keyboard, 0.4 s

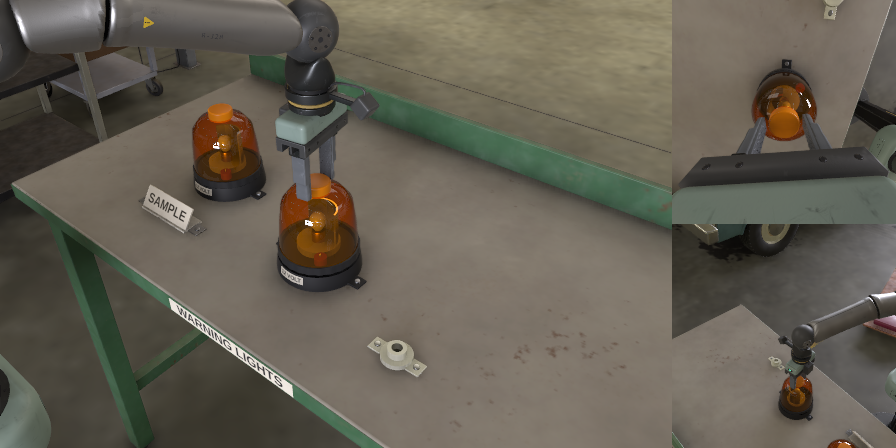R -39 505 765, 0 100 0, -52 0 -86, 52. Camera 662, -1 61 79, 100 2 0

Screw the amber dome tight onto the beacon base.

> f1 q45
